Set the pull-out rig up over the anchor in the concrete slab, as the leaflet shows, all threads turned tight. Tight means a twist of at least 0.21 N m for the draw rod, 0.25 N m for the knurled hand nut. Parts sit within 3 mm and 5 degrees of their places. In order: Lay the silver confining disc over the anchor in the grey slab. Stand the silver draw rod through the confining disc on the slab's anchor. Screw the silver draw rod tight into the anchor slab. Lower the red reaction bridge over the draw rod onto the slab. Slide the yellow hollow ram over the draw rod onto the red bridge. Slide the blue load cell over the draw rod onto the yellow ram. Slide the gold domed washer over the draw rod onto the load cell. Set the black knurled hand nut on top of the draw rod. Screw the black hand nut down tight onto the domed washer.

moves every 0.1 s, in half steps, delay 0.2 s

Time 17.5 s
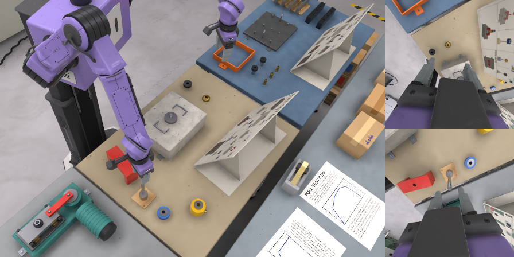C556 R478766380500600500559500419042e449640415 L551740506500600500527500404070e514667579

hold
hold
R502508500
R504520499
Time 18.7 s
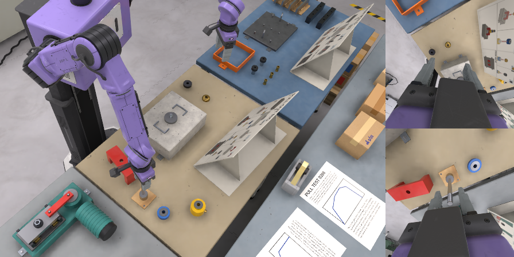C556 R479780380500600500559500419042e455649408 L551740506500600500527500404070e514667579

R500500500500500500460
R500500500500500500460
hold
R500498500
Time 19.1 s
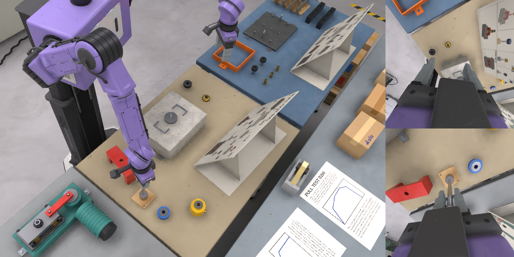C556 R479781380500600500559500419011e456650407 L551740506500600500527500404070e514667579

R500488500
R500472500500498500500
R501450504500494500500
R500436516500484500500
R506430540500458498500e467450548
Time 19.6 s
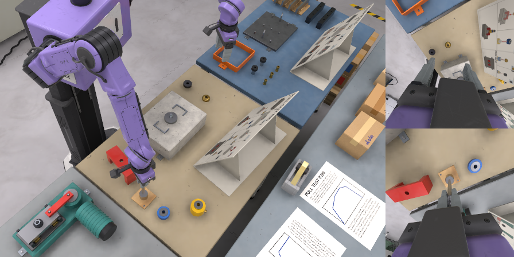C556 R479779380500600500559500419011e455649408 L552740506500600500527500404070e514667579

R512434567500428500500e463450552
R515444587500406500500e463456548
R517454597500394500500
R517464599500390500500
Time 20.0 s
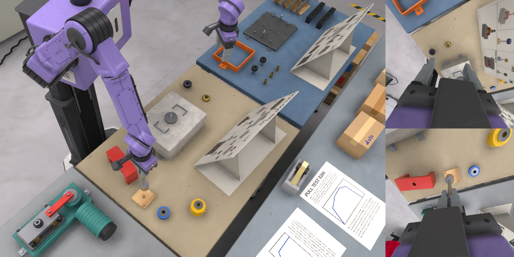C556 R480768386500600500576500435011e449640416 L551740506500600500527500404070e514667579

R519468600500390500500
R520472604500390500500
R521474610502392500500
R522474614502394500500e485490519
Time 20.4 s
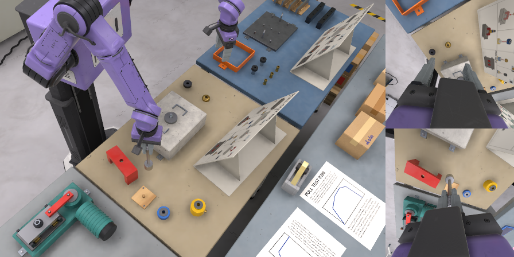C556 R484760404500600499600500499011e443634422 L551740506500600500527500404070e514667579

R523476614502398500500e491494520
R524478616502406500500
R526480615502414500500
R526482617502426500500
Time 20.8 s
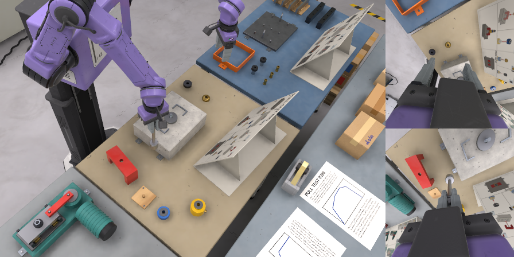C556 R487756425500600499578501563011e440632427 L551740506500600500527500404070e514667579

R526484615502438500500
R525486611502456500500
R524488602502470500500e524514525
R518492578502484500500e521512517
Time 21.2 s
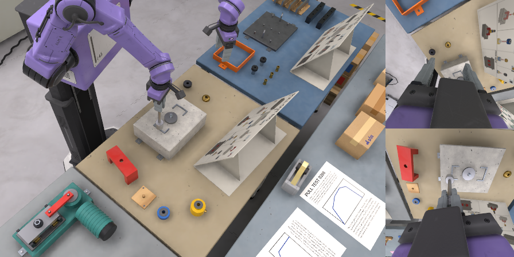C556 R492753446499600499538501592011e442633431 L551740506500600500527500404070e514667579

R514494552e517512504
R508496525502498498500e510508497
hold
R500498502
